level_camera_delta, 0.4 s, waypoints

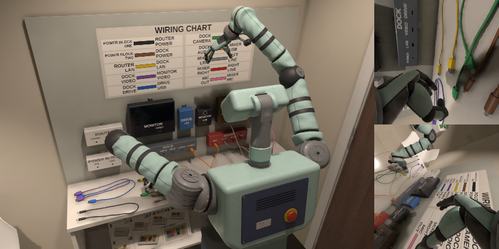R 138 316 1160, 12 85 52, -98 19 -7, 81, tips 13 -10 103, 18 89 104, 3 90 105. L -194 875 980, -60 78 -15, 28 4 -96, 13, tips 14 -21 91, 14 -57 92, 5 -37 62. Base. Camera 921, 0 48 88, 100 -1 0

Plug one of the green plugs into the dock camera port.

R500500500500500500500t500500500i500500500 L501546499500506484499t500500500m500500500 B500500500
